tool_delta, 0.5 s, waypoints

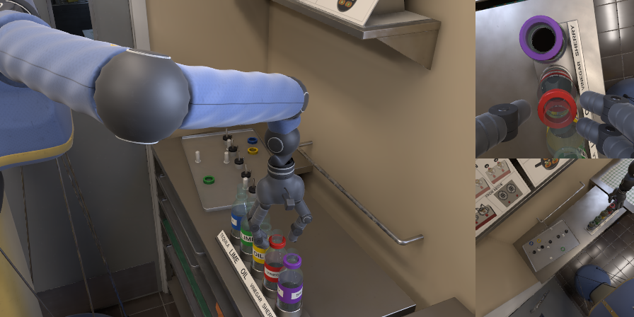R 95 731 885, 1 100 -2, -99 0 -13, 48, tips 0 -36 177, 15 35 178, -15 34 178. Base. Camera 919, 0 50 86, 100 0 0

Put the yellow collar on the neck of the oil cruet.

R461497447500501493501t500500500i500501500m500500500 B500500500
